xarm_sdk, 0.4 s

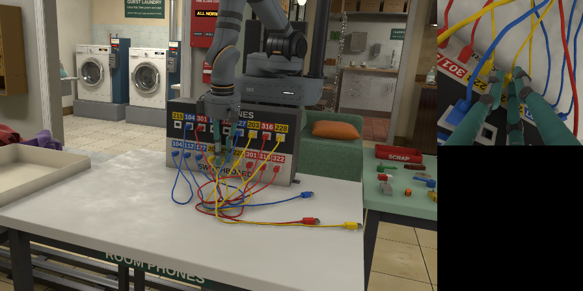R 410 -34 67, -15 -1 -99, 97 -17 -15, 20. Base. Camera 1434 292 396, -92 -30 -26, -32 94 5
arm.set_servo_cartesian([409.7, -33.7, 67.2, -171.3, 2.1, 80.3])
arm.set_gripper_position(136)
base.move(0.0, 0.0, 0.0)

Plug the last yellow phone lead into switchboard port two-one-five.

arm.set_servo_cartesian([413.0, -33.7, 72.1, -171.6, 2.1, 80.3])
arm.set_gripper_position(220)
